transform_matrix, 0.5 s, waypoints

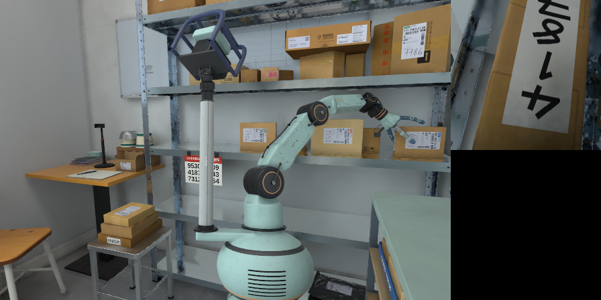R 320 -699 1027, -13 -77 -62, 91 -34 23, 142, tips 0 -82 146, 71 41 147, -71 41 147. Base. Camera -1045 49 1169, 98 9 -15, 9 -100 -2
matrix: 0.389 0.912 -0.132 0.320 0.536 -0.340 -0.773 -0.699 -0.750 0.230 -0.621 1.027; gripper: 0.142; thumb: 0.000 -0.082 0.146; index: 0.071 0.041 0.147; middle: -0.071 0.041 0.147
base: 0.000 0.000 0.000

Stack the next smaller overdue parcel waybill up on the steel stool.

matrix: 0.200 0.960 -0.198 0.316 0.605 -0.280 -0.745 -0.696 -0.771 0.029 -0.636 1.021
